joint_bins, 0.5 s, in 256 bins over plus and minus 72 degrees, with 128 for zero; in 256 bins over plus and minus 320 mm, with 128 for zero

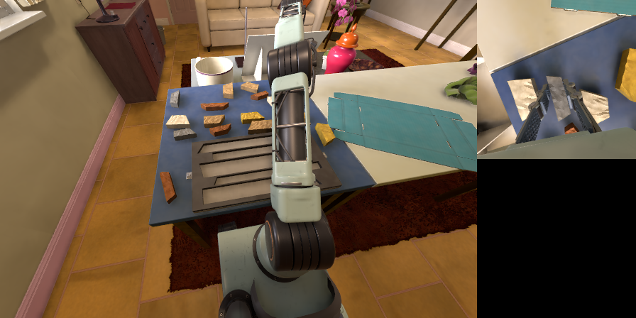R joints 8 55 -24 38 6 85 -105, 659 -247 841, -2 -24 -97, -99 12 -1, 32. Torso joints 126. Base. Camera -8 122 1253, 58 -10 -81, -18 -98 0

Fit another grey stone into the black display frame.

123 119 122 131 129 145 167 38 128 128 128 128
